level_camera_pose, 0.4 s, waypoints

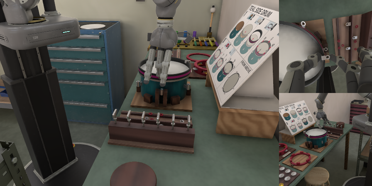R 86 314 760, -3 100 -7, -37 -7 -93, 21, tips 0 -24 176, 30 101 173, 0 21 178, -30 105 172. Base. Camera 468, -1 47 88, 100 2 0
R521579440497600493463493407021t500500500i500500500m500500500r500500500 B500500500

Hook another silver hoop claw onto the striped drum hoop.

R521579440497600493463493407025t500498500m500503501r500499500
